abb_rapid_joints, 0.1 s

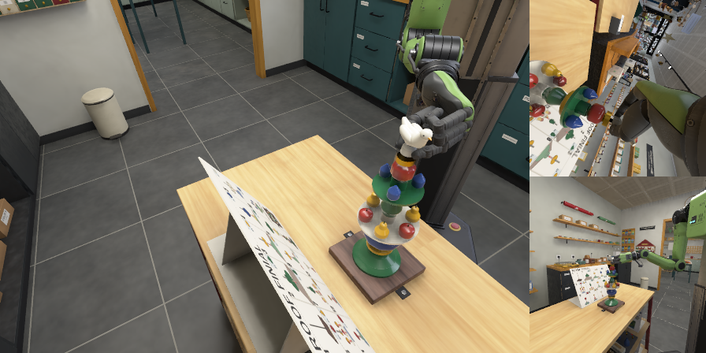R joints -6 1 117 -34 -79, 548 -207 1099, 75 -60 -28, 62 79 0, 6, tips 15 31 124, 15 60 126, 7 45 63, -10 43 56. Torso joints 890. Camera 975 -286 1403, -68 -28 -67, -31 95 -8
MoveAbsJ [-5.9,1.4,117.2,-34.1,-78.8], vmax, fine, tool0;
g_MoveTo 6.4;
Set_thumb [14.7,31.1,123.7];
Set_index [15.5,59.9,125.6];
Set_middle [6.9,45.1,62.7];
Set_ring [-10.0,42.8,55.9];
Set_torso [890.1];

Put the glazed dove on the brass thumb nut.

MoveAbsJ [-5.9,1.5,117.4,-34.1,-78.7], vmax, fine, tool0;
g_MoveTo 0.0;
Set_thumb [14.7,30.1,123.7];
Set_index [15.5,58.9,125.6];
Set_middle [6.8,45.2,62.7];
